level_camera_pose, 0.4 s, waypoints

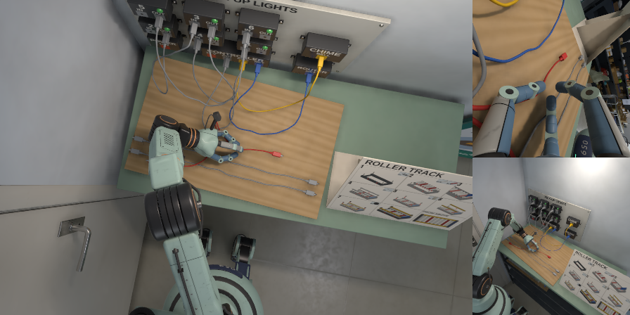R 26 1113 114, 84 51 -15, 9 -43 -90, 19, tips 0 -19 146, 14 8 146, -15 9 146. Base. Camera 2015, 2 100 8, 100 -2 0
R507778278584551485509457410019t500500500i500500500m500500500 B500500500

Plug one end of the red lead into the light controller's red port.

R507778278584551485509457410028t500498500i505502501m496502500
